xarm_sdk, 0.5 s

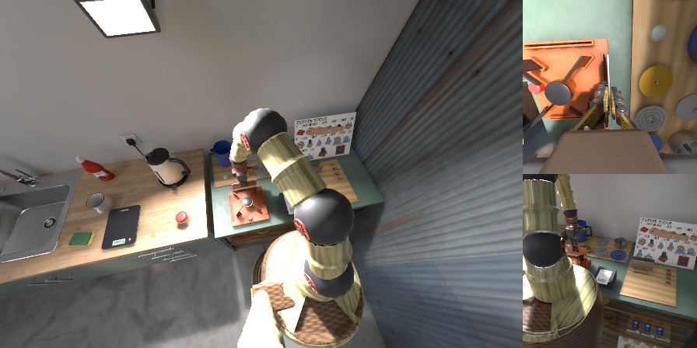R 530 240 954, 0 0 -100, 100 10 0, 2. Base. Camera 45 188 1899, 50 -6 -87, -11 -99 0
arm.set_servo_cartesian([530.3, 240.1, 954.1, -179.9, 0.2, 95.5])
arm.set_gripper_position(12)
base.move(0.0, 0.0, 0.0)

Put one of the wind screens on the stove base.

arm.set_servo_cartesian([531.6, 238.2, 954.0, -179.9, 0.2, 95.5])
arm.set_gripper_position(0)
